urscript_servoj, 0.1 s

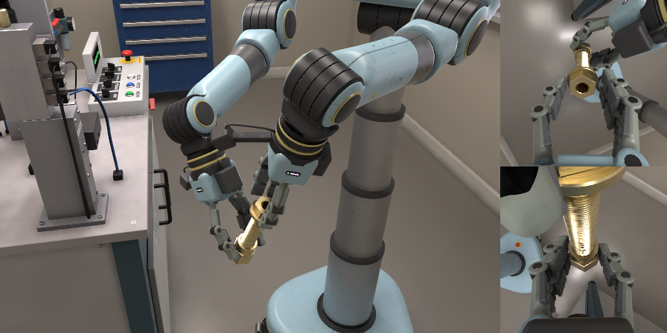R joints 36 -10 45 23 -73 -79, 570 -19 965, 9 52 -85, 98 -19 -1, 36. L joints 48 -13 46 14 -97 137, 579 28 1077, -11 -37 -92, -80 -52 30, 45. Torso joints 692. Camera 1023 301 1471, -70 -48 -53, -56 83 0
servoj([0.6227, -0.1777, 0.7893, 0.4018, -1.2814, -1.3706]) # right
rq_move(167) # right
servoj([0.8386, -0.2222, 0.8022, 0.2434, -1.6950, 2.3852]) # left
rq_move(144) # left
set_torso([0.692])

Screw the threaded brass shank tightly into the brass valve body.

servoj([0.6194, -0.1765, 0.7990, 0.4059, -1.2862, -1.3706]) # right
rq_move(255) # right
servoj([0.8429, -0.2214, 0.7950, 0.2449, -1.6926, 2.3848]) # left
rq_move(242) # left
